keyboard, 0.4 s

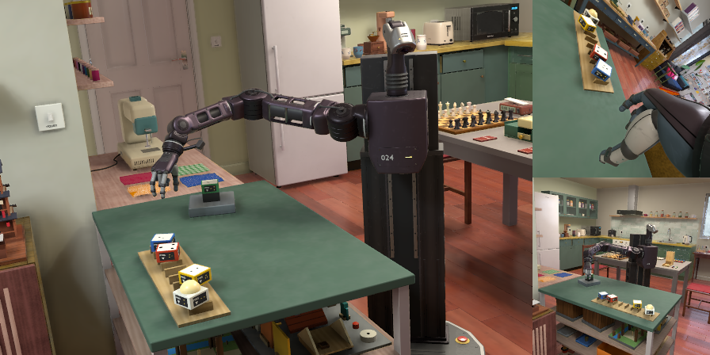R -338 541 1873, -7 100 -1, -41 -4 -91, 40, tips 13 1 105, 18 79 105, 5 28 68, -11 79 102, -17 32 45. Base. Camera 667, -2 27 96, 100 8 0

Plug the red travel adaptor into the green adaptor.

> a17 f7 s82 k2 e17 l2
